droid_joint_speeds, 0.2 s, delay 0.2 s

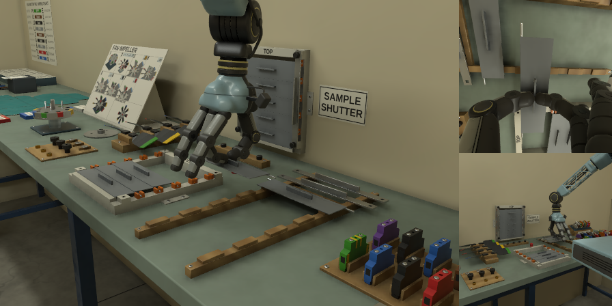R joints 39 44 52 113 -45 52 -152, 636 -4 938, -9 -2 -100, -98 -17 9, 0, tips 0 -14 157, 30 106 171, 0 9 160, -30 100 174. Torso joints 523. Camera 214 -790 1225, 46 84 -29, 88 -48 0

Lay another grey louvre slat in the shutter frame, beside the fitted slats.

[-0.42, -0.02, 0.02, 0.14, 0.05, -0.07, 0.44, 1.00, 0.000, 0.000, 0.000, 0.000, 0.000, 0.000, 0.000, 0.000, 0.000, 0.000, 0.000, 0.000, 0.000]
